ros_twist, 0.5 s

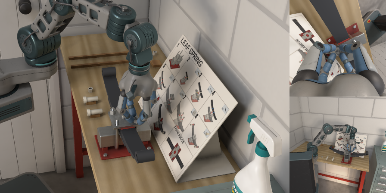R 292 -502 132, 0 1 -100, 13 99 0, 22, tips 0 -20 157, 20 0 157, 0 20 157, -20 0 158. Base. Camera -388 -1307 913, 55 62 -56, 77 -64 5

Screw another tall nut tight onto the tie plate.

twist: {linear: {x: 0.000, y: 0.000, z: -0.005}, angular: {x: 0.00, y: 0.00, z: 0.05}}
gripper: {position: 0.000}
thumb: {thumb_x: 0.000, thumb_y: 0.018, thumb_z: -0.005}
index: {index_x: -0.020, index_y: 0.000, index_z: -0.007}
middle: {middle_x: 0.000, middle_y: -0.025, middle_z: -0.009}
ring: {ring_x: 0.024, ring_y: 0.000, ring_z: -0.010}
cmd_vel: {linear: {x: 0.000, y: 0.000}, angular: {z: 0.000}}
